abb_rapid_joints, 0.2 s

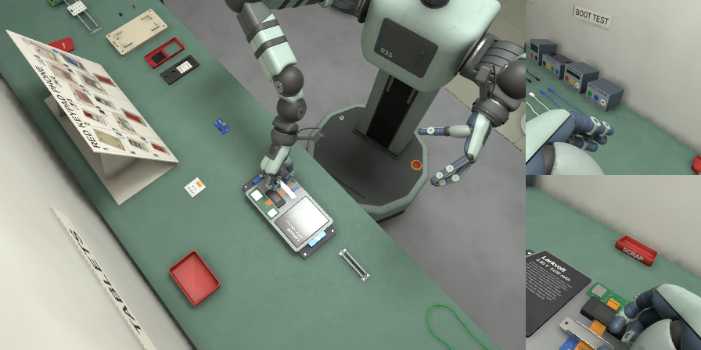R joints 114 30 60 114 44 28 6, 539 -56 877, 12 42 -90, 98 -18 4, 8, tips 14 25 91, 15 54 92, 5 36 62, -9 33 55. L joints 159 62 82 144 81 0 66, 416 193 1159, 59 -64 -48, -69 -72 11, 81, tips 13 10 103, 18 -89 104, 3 -89 105, -11 -90 102. Torso joints 644. Base. Camera 884 181 1911, -30 -26 -92, -62 79 -2
T_ROB_R: MoveAbsJ [114.3,30.4,60.1,113.6,43.7,28.3,5.7], vmax, fine, tool0;
T_ROB_R: g_MoveTo 7.6;
T_ROB_R: Set_thumb [14.3,24.8,90.7];
T_ROB_R: Set_index [14.9,53.6,91.9];
T_ROB_R: Set_middle [5.2,36.5,62.4];
T_ROB_R: Set_ring [-8.7,33.4,55.4];
T_ROB_L: MoveAbsJ [159.2,62.0,82.1,143.6,81.5,-0.4,65.9], vmax, fine, tool0;
T_ROB_L: g_MoveTo 80.6;
T_ROB_L: Set_thumb [12.6,10.3,103.3];
T_ROB_L: Set_index [17.7,-89.0,104.3];
T_ROB_L: Set_middle [3.4,-89.5,105.3];
T_ROB_L: Set_ring [-10.6,-90.1,102.1];
Set_torso [644.4];
Set_base [0.0,0.0,0.0];

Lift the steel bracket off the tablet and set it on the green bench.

T_ROB_R: MoveAbsJ [113.9,30.3,59.8,113.5,43.3,28.8,5.6], vmax, fine, tool0;
T_ROB_R: Set_thumb [14.2,23.9,90.6];
T_ROB_R: Set_index [14.8,53.7,92.0];
T_ROB_R: Set_ring [-8.7,33.9,55.1];
Set_base [-0.2,-0.1,0.0];
